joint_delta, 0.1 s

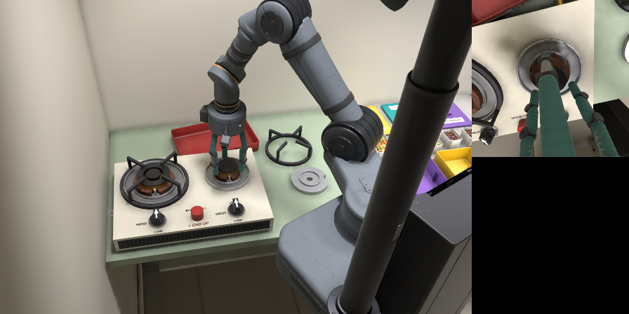R joints 22 -44 35 117 -8 33 5, 517 64 106, 0 0 -100, 14 -99 0, 69. Torso joints 794. Base. Camera -287 565 987, 62 -41 -67, -54 -84 1

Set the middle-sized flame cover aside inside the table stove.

R500500499500500501500460 B500500500
